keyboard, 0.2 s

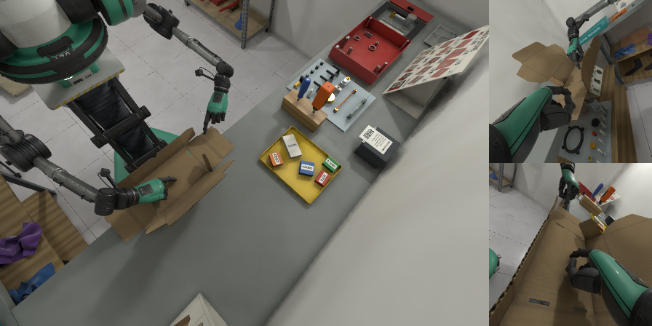R -266 850 225, 9 99 6, 84 -11 53, 0, tips 33 78 94, 29 110 121, 5 41 64, -9 38 59, -22 38 54. L -90 835 520, -8 94 -34, 20 35 91, 0, tips 33 -78 94, 28 -110 122, 6 -40 64, -10 -38 58, -22 -37 54. Base. Camera 1673, 5 92 38, 100 -6 0

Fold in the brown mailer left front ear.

-
